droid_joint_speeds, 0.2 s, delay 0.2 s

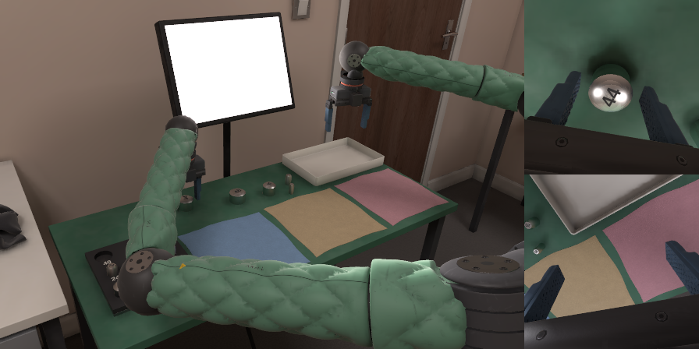R joints 98 18 -87 76 95 -97 58, 893 30 202, 0 0 -100, 0 -100 0, 110. L joints 67 55 -57 80 74 -100 36, 875 530 30, 0 0 -100, 26 -96 0, 64. Torso joints 474. Base. Camera -249 696 727, 83 -29 -48, -31 -95 4

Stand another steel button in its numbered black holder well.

[0.00, 0.00, 0.00, 0.00, 0.00, 0.00, 0.00, 0.00, 0.00, -0.01, 0.00, -0.01, 0.00, 0.00, 0.00, 0.42, 0.000, 0.000, 0.000, 0.00]
